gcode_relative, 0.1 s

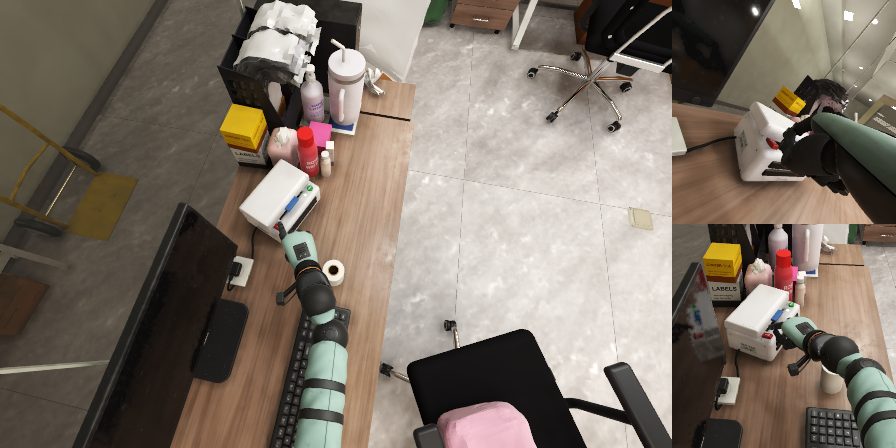R 482 184 97, 37 24 -90, 75 50 44, 0, tips 31 81 92, 26 109 123, 5 40 64, -11 38 59, -26 32 58. Camera 255 11 909, 35 7 -93, 20 -98 0

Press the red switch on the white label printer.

G91 G1 X-0.4 Y-0.4 Z-6.7
M100 (little) -0.2 0.8 -1.0
